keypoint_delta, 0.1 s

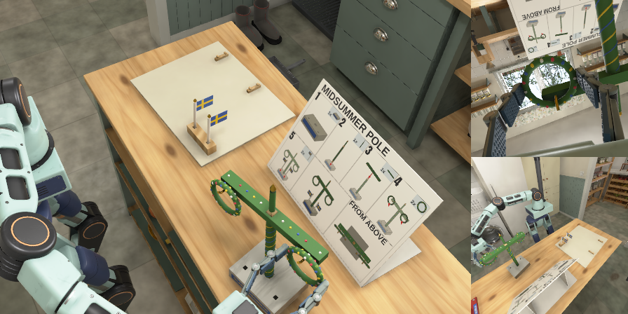R 130 907 437, 73 -1 68, -68 -1 73, 89. Base. Camera 1168, 1 79 62, 100 -1 0

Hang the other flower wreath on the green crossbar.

R504504496496500503504500495 B500500500
